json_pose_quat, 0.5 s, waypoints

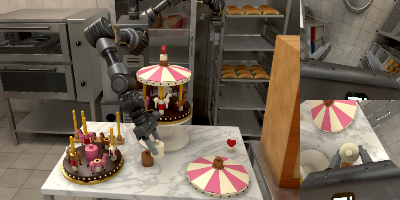R 162 -801 115, 46 -19 -87, -39 -92 -1, 51. L 527 -26 362, 0 0 -100, 0 100 0, 110. Base. Camera 137 -1786 755, 0 92 -40, 100 -1 -2
{"right": {"position": [0.162, -0.801, 0.115], "rotation": [0.049, 0.946, -0.195, 0.254], "gripper": 0.051}, "left": {"position": [0.527, -0.026, 0.362], "rotation": [0.000, 0.000, -1.000, -0.001], "gripper": 0.110}, "base": [0.000, 0.000, 0.000]}

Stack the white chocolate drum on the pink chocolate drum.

{"right": {"position": [0.073, -0.842, 0.145], "rotation": [0.124, 0.845, -0.467, 0.230], "gripper": 0.047}, "left": {"position": [0.527, -0.025, 0.362]}}
